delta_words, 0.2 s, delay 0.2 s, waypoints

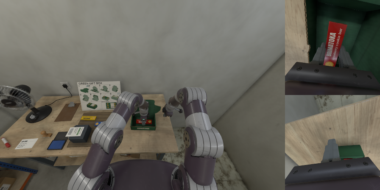R 202 719 492, -9 98 17, -5 17 -98, 0. L 10 765 459, 0 100 -1, 4 1 100, 38. Base. Camera 818, 0 69 73, 100 0 0

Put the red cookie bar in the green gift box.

R left 1 up 1 near 1 L left 1 down 29 away 1 tipaway 1 ccw 1 close 2 B500500500
